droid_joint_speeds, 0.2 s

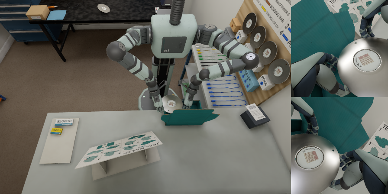R joints 118 23 35 130 21 39 -7, 428 -67 970, -3 28 -96, 99 12 0, 45, tips 3 9 104, 17 69 106, 3 64 105, -11 60 102. L joints 99 36 61 130 44 44 -11, 424 65 969, -2 -28 -96, -99 10 -1, 60, tips 3 -2 103, 17 -75 105, 4 -74 105, -10 -69 102. Torso joints 830. Base. Camera 876 -187 1874, -50 1 -86, 2 100 0

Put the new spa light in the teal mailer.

[0.00, 0.01, 0.00, 0.01, -0.01, 0.00, -0.01, 0.63, 0.000, 0.000, 0.000, 0.000, 0.000, 0.000, 0.000, 0.000, 0.000, 0.000, 0.000, 0.000, 0.00, -0.01, 0.00, 0.00, 0.01, 0.00, 0.02, 0.30, 0.000, 0.000, 0.000, 0.000, 0.000, 0.000, 0.000, 0.000, 0.000, 0.000, 0.000, 0.000, 0.000, 0.002, 0.066, -0.01]
